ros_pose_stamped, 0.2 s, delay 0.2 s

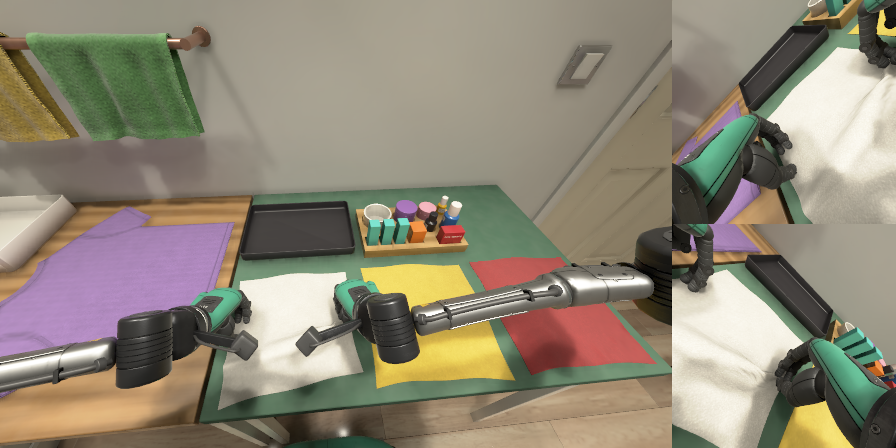R 369 -54 794, 0 1 -100, 98 19 1, 0, tips 16 45 121, 23 57 124, 5 55 123, -10 43 57, -22 42 52. L 369 161 796, 0 1 -100, -99 17 0, 22, tips 15 -28 125, 24 -65 126, 6 -64 126, -10 -40 66, -21 -39 60. Base. Head -5 36. Camera 149 -8 1282, 71 -7 -70, -9 -100 1
right_pose: {position: {x: 0.3690, y: -0.0545, z: 0.7939}, orientation: {x: -0.638, y: -0.770, z: -0.005, w: 0.002}}
right_gripper: {position: 0.0000}
right_thumb: {thumb_x: 0.0158, thumb_y: 0.0446, thumb_z: 0.1213}
right_index: {index_x: 0.0230, index_y: 0.0566, index_z: 0.1239}
right_middle: {middle_x: 0.0054, middle_y: 0.0550, middle_z: 0.1226}
right_ring: {ring_x: -0.0098, ring_y: 0.0430, ring_z: 0.0567}
right_little: {little_x: -0.0217, little_y: 0.0416, little_z: 0.0518}
left_pose: {position: {x: 0.3690, y: 0.1608, z: 0.7958}, orientation: {x: -0.645, y: 0.764, z: 0.001, w: 0.003}}
left_gripper: {position: 0.0215}
left_thumb: {thumb_x: 0.0149, thumb_y: -0.0279, thumb_z: 0.1249}
left_index: {index_x: 0.0237, index_y: -0.0649, index_z: 0.1260}
left_middle: {middle_x: 0.0062, middle_y: -0.0638, middle_z: 0.1256}
left_ring: {ring_x: -0.0098, ring_y: -0.0402, ring_z: 0.0661}
left_little: {little_x: -0.0213, little_y: -0.0389, little_z: 0.0595}
base: {forward: 0.0000, left: 0.0000, turn_left: 0.000}
head: {pan: -0.087, tilt: 0.630}

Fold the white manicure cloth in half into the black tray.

right_pose: {position: {x: 0.3693, y: -0.0545, z: 0.7933}, orientation: {x: -0.638, y: -0.770, z: -0.005, w: 0.002}}
right_thumb: {thumb_x: 0.0188, thumb_y: 0.0641, thumb_z: 0.1113}
right_index: {index_x: 0.0209, index_y: 0.0451, index_z: 0.1195}
right_middle: {middle_x: 0.0055, middle_y: 0.0465, middle_z: 0.1186}
right_ring: {ring_x: -0.0099, ring_y: 0.0433, ring_z: 0.0563}
right_little: {little_x: -0.0212, little_y: 0.0413, little_z: 0.0520}
left_pose: {position: {x: 0.3680, y: 0.1599, z: 0.8001}, orientation: {x: -0.645, y: 0.764, z: 0.001, w: 0.003}}
left_gripper: {position: 0.0252}
left_thumb: {thumb_x: 0.0148, thumb_y: -0.0266, thumb_z: 0.1240}
left_index: {index_x: 0.0237, index_y: -0.0666, index_z: 0.1261}
left_middle: {middle_x: 0.0062, middle_y: -0.0664, middle_z: 0.1248}
left_ring: {ring_x: -0.0101, ring_y: -0.0402, ring_z: 0.0664}
left_little: {little_x: -0.0208, little_y: -0.0390, little_z: 0.0588}
head: {pan: -0.087, tilt: 0.628}
